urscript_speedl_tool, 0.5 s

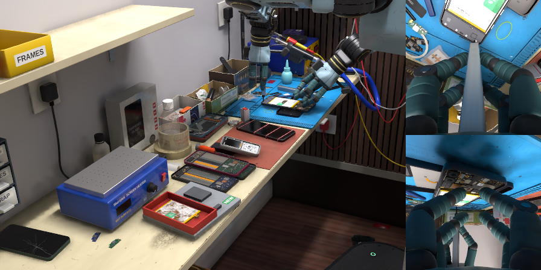R 277 602 1543, -71 70 5, -7 0 -100, 15, tips 18 -16 131, 19 15 131, -19 15 131, -19 -15 131. L 142 567 1595, -9 100 4, -5 4 -100, 7, tips 19 13 131, 19 -10 131, -19 -5 130, -19 5 130. Base. Camera 645, -2 42 91, 100 5 0

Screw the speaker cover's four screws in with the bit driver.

speedl(in_tool([0.000, 0.000, 0.000, 0.00, 0.00, 0.00]), a=5) # right
rq_move(205) # right
set_thumb([0.000, 0.002, 0.001]) # right
set_index([0.000, 0.000, 0.000]) # right
set_middle([0.000, 0.000, 0.000]) # right
set_ring([0.000, 0.000, 0.000]) # right
speedl(in_tool([0.008, 0.026, -0.014, -0.13, -0.04, -1.48]), a=5) # left
rq_move(255) # left
set_thumb([0.000, 0.000, 0.000]) # left
set_index([0.000, 0.000, 0.000]) # left
set_middle([0.000, 0.000, 0.000]) # left
set_ring([0.000, 0.000, 0.000]) # left
set_base([0.000, 0.000, 0.000])
